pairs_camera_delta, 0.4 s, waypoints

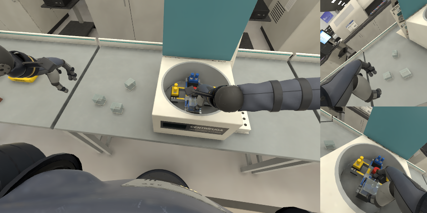R 151 -14 581, -17 50 85, 14 -84 52, 34, tips 15 22 124, 24 71 125, 6 71 125, -10 43 56, -22 42 51. L -342 -87 508, 0 52 85, -6 85 -52, 44, tips 15 -17 124, 24 -76 126, 7 -76 125, -10 -40 66, -21 -39 59. Base. Camera 665, 0 -53 -85

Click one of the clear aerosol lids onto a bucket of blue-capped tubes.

R: position x=+0 y=+8 z=+12 rotation rx=-0.3 ry=-0.1 rz=-0.5 grip=-14 thumb thumb_x=+2 thumb_y=+28 thumb_z=-9 index index_x=-2 index_y=-14 index_z=-4 middle middle_x=-1 middle_y=-15 middle_z=-5 ring ring_x=+0 ring_y=+0 ring_z=+0 little little_x=+1 little_y=-1 little_z=+1 | L: position x=+0 y=+0 z=+1 rotation rx=-0.2 ry=+0.4 rz=+0.2 grip=-1 thumb thumb_x=+0 thumb_y=+0 thumb_z=+0 index index_x=+0 index_y=+0 index_z=+0 middle middle_x=+0 middle_y=+1 middle_z=+0 ring ring_x=+0 ring_y=+0 ring_z=+0 little little_x=+1 little_y=+0 little_z=+0 | base forward=+0 left=+0 turn_left=+0.0
